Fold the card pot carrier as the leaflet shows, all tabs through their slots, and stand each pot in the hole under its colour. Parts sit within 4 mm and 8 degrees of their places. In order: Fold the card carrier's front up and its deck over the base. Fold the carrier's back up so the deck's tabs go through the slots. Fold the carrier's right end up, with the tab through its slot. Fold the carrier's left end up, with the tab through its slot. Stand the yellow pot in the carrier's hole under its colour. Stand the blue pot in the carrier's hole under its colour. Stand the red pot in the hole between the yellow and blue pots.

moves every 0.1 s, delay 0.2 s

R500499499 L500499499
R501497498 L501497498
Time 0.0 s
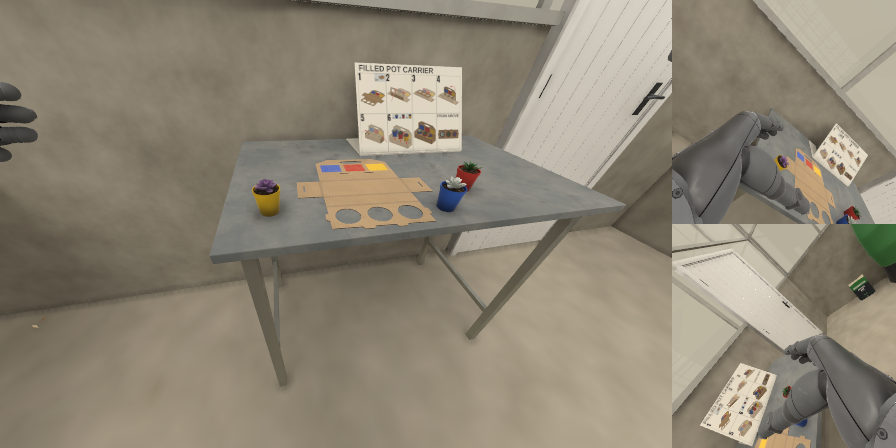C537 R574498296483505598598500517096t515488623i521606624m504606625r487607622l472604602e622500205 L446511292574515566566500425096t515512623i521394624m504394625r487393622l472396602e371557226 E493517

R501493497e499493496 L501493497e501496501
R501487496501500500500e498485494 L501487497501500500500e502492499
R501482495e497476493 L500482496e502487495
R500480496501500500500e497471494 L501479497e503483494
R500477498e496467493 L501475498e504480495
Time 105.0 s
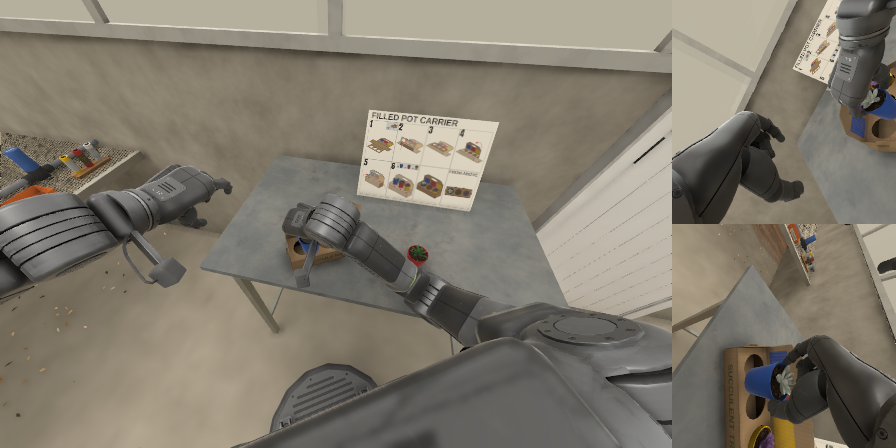C549 R485613338522589539413500549033t514516625i516583626m506545563r490543556l478542551e555618302 L445579330489584553445540426042t515492625i515415625m506456574r490460566l479461560e373563243 E481549

R491512517
R496510511500501501500
R500505505
Rt502513498i500487499
hold
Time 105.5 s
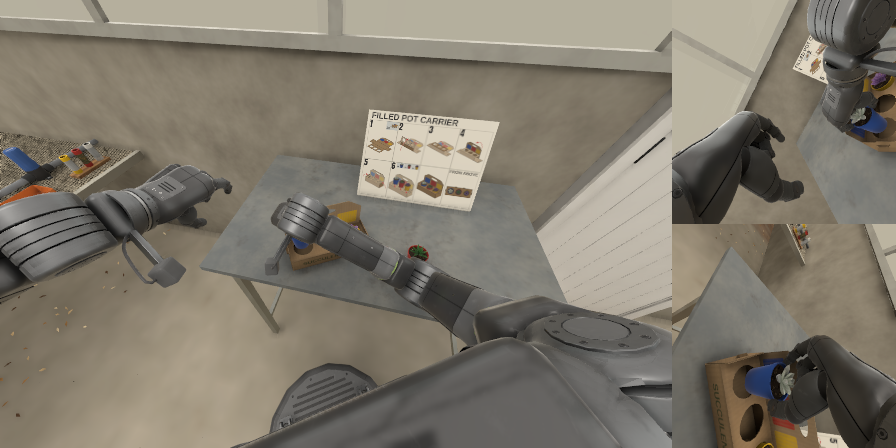C549 R480618345526589537418500557033t514516625i516583626m506545563r490543556l478542551e553616305 L445579330489584553445539426042t515492625i515415625m506456574r490460566l479461560e373563243 E481549

hold
R501498500
R501499500
R501503499
R501509499
R501513499
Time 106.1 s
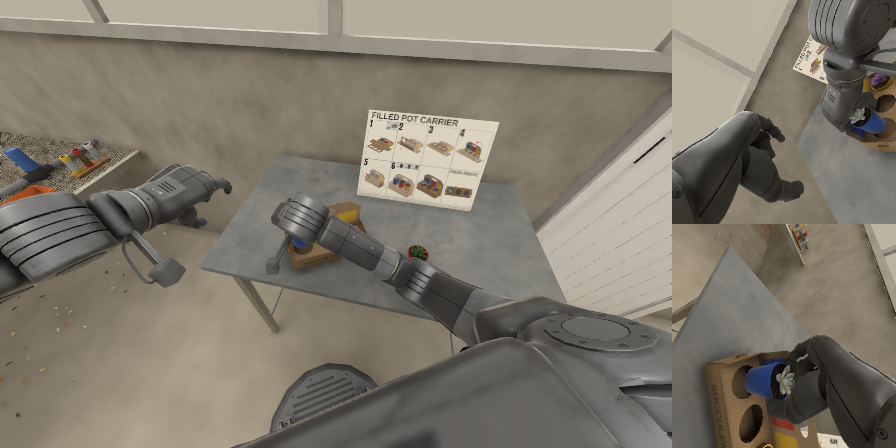C549 R480618346526589537417500556033t515516625i515583626m506545563r490543556l478542551e553616305 L445579330489584553445540426042t515492625i515415625m506456574r490460566l479461560e373563243 E481549

R501514499
R501514499
R501514500
R502514499
R502513499
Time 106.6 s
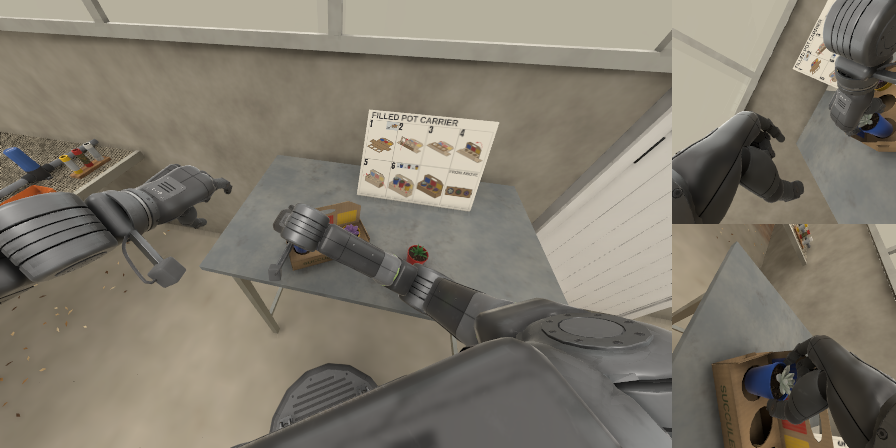C549 R480625346526589537417500556033t515516625i515583626m506545563r490543556l478542551e556618302 L445579330489584553445540426042t515492625i515415625m506456574r490460566l479461560e373563243 E481549

R501511500
R501510500
R501508500
R501506499
R501504499
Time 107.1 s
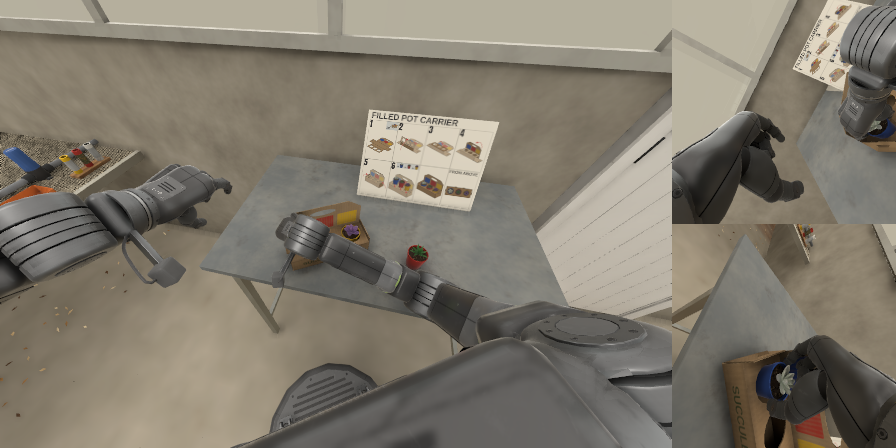C549 R480632346526589537417500556033t515516625i515583626m506545563r490543556l478542551e558620300 L445579330489584553445540426042t515492625i515415625m506456574r490460566l479461560e373563243 E481549

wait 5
R501499499
hold
hold
Rt500511498i501489499
Rt500505500i500495500
Rt500499500i500501500
Rt500499500i500501500
Rt500499500i500502500
Rt500498500i500502500
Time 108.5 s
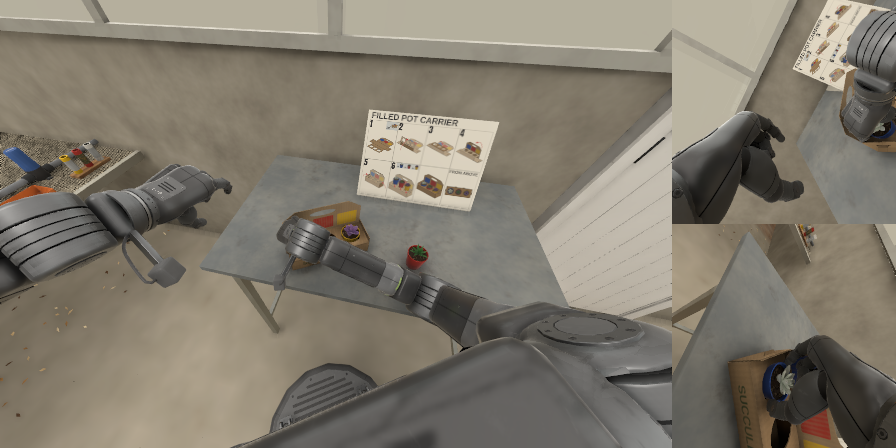C549 R480634345526589537417500556036t515514625i515585626m506545563r490543556l478542551e558620299 L445579330489584553445540426042t515492625i515415625m506456574r490460566l479461560e373563243 E481549

Rt500497500i500503500
Rt500497500i500502500m500500501
Rt500496500i500499500m500499505r500500503l500499501
Rm500500506r500499504l501498505
Rm500500506r500496505l501497505
R502493499m500500506r500498505l501499505
R502486499m500499505r500500504l500500504
R502479497r500501503
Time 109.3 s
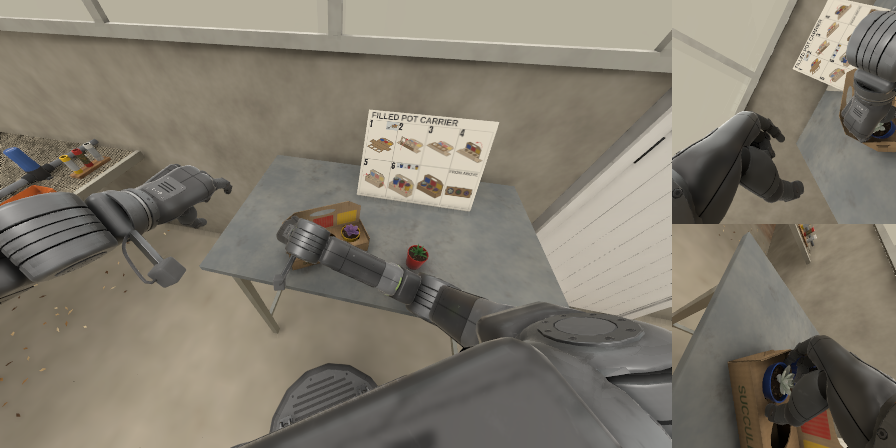C549 R480634345526589537417500556041t515509625i515586626m506544569r490541560l479540555e558620299 L445579330489584553445540426042t515492625i515415625m506456574r490460566l479461560e373563243 E481549

R503476495r500500502l500500502
R506473489
R511474482499499500500r500499501
R521477483495496499500
R532482490491492498500
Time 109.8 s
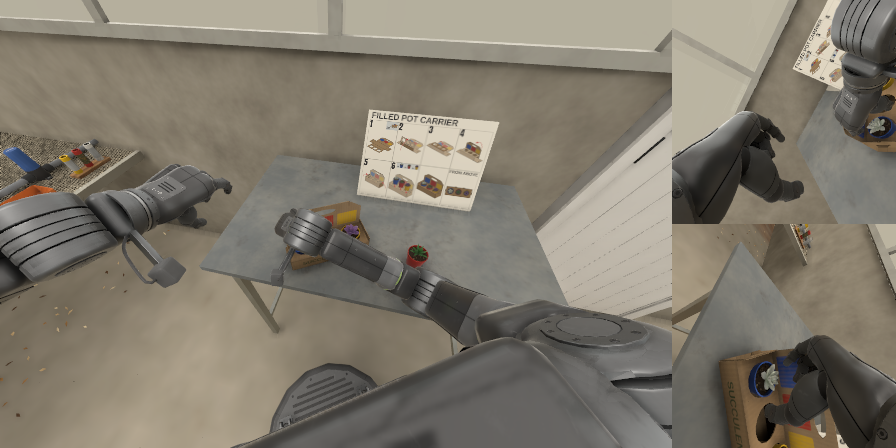C549 R482622342525589537417500556041t515509625i515586626m506543574r490541565l478539559e556618302 L445579330489584553445540426042t515492625i515415625m506456574r490460566l479461560e373563243 E481549

R541485496489490499500
R548487499487488499500
R552488499488487499500e552482507
R554489497490486501500e569471507
R557490496493487502500e575471495
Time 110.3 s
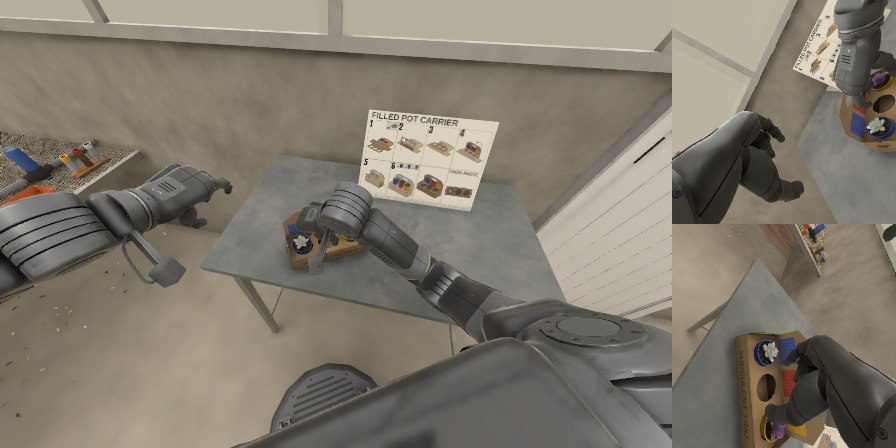C549 R498614338522594527410509543041t515509625i515586626m506543574r490540566l478539559e567616304 L445579330489584553445540426042t515492625i515415625m506456574r490460566l479461560e373563243 E481549

R557493495495487504500e569479478
R556497495498487505500e564483463
R556501494502487505500e557487452
R554504494506488504500e547492444
R552507494508488504500e536496439
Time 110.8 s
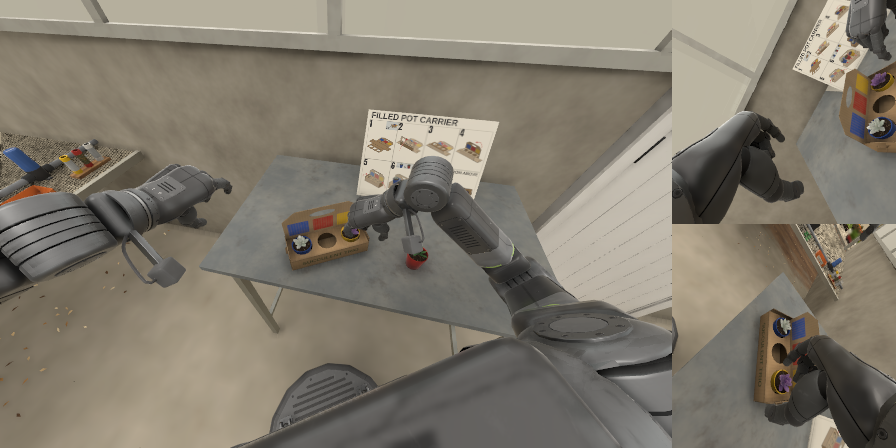C549 R529611335510597522402507516041t515509625i515586626m506543574r490540566l478539559e608603291 L445579330489584553445540426042t515492625i515415625m506456574r490460566l479461560e372563243 E481549

R550509496510487503500e524501439
R546511497513487502500e510508442
R540512497514488501500
R535512497514489501500
R527510499512491500500
